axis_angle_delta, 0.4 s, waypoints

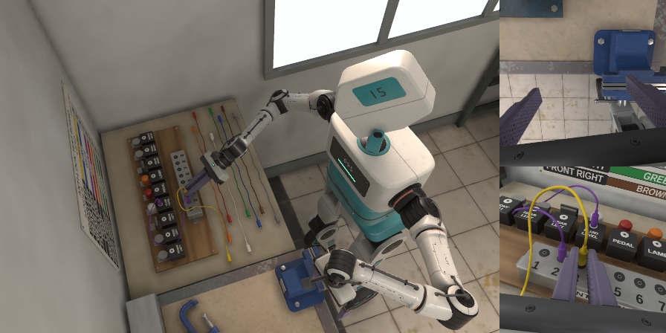R 610 -332 76, 88 5 -48, 6 -100 0, 13. L 398 300 281, 0 0 -100, 0 -100 0, 128. Base. Camera 742 540 1576, -22 -48 -85, -89 45 -2

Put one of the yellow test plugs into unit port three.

right position: -0.3 0.0 -2.6; rotation: -0.02 1.00 0.01 3.1; gripper: 0.0
left position: 0.1 0.0 0.0; rotation: 0.27 0.96 -0.01 0.1
base: 0.0 0.0 0.0
